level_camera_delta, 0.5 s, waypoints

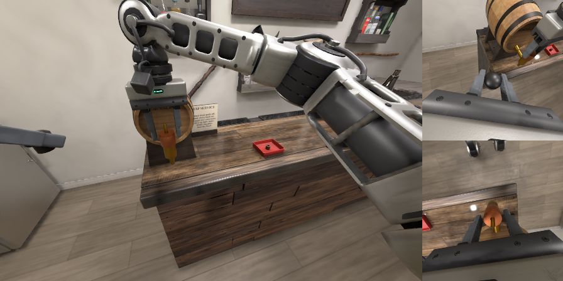R -111 175 304, 0 100 0, -94 0 -34, 47. L -274 124 195, 17 66 74, 97 1 -23, 32. Base. Head -17 33. Camera 350, 0 54 84, 100 0 0

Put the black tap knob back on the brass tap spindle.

R500500500500495500480 L500500500500500500490
